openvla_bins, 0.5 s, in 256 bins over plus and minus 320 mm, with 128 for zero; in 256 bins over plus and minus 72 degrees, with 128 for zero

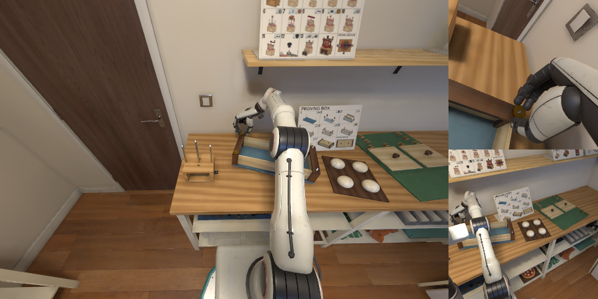R 121 -115 990, 0 72 70, -89 -32 33, 23, tips 21 44 177, 34 88 178, 9 89 178, -14 57 94, -30 56 85. Base. Head 0 44. Camera 1615, 0 -72 -70

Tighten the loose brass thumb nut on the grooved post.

128 128 128 128 127 127 10 128 132 127 128 126 127 128 126 127 128 128 126 128 128 127 128 128 128 128 128
